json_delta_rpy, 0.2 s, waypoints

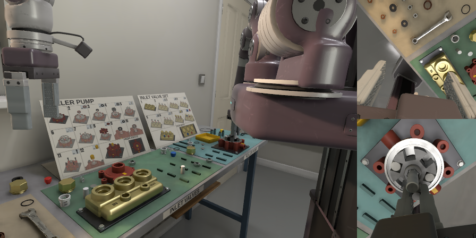R 132 -590 92, 0 -1 -100, -79 -62 1, 14. L 506 236 286, 0 0 -100, 36 -93 0, 94. Base. Camera 138 557 378, 26 -95 -20, -96 -27 5

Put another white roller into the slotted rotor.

{"right": {"position": {"x": 0.5, "y": -0.1, "z": -3.0}, "rotation": {"roll": -0.3, "pitch": -0.3, "yaw": 0.2}, "grip": 0.00}, "left": {"position": {"x": 0.0, "y": 0.1, "z": 0.0}, "rotation": {"roll": 0.0, "pitch": -0.2, "yaw": -0.5}}, "base": {"forward": 0.2, "left": 0.4, "turn_left": 0.0}}
